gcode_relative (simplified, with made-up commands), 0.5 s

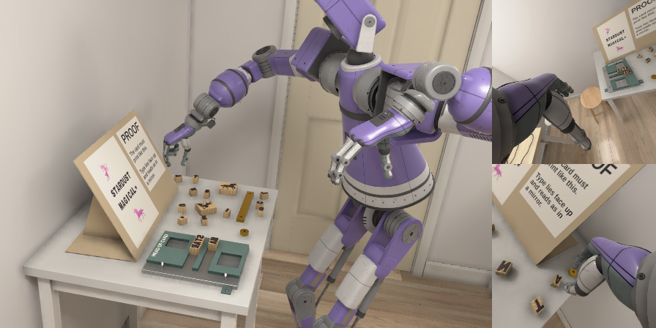R 447 -410 66, -1 1 -100, 100 -6 -1, 20, tips 15 22 124, 15 71 126, 7 44 74, -10 41 66. L 269 359 363, 0 0 -100, -98 17 0, 96, tips 15 12 123, 21 -106 124, 4 -106 125, -13 -107 122. Base. Camera 824 1068 747, -36 -84 -40, -93 36 8

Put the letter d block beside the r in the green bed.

T1 G91 G1 X89.9 Y-30.7 Z-10.7 A-0.3 B0.2 C7.8 S20.3
